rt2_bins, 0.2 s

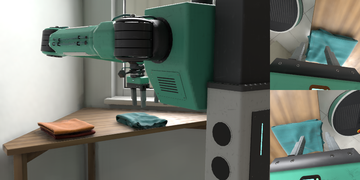R 478 -175 114, -1 7 -100, -100 1 1, 58. L 476 -50 113, -1 -7 -100, 100 0 -1, 58. Base. Camera -726 777 347, 83 -55 -12, -56 -83 1

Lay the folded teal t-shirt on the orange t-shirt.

0 147 128 133 128 128 128 120 147 127 133 128 128 128 120 128 128 128
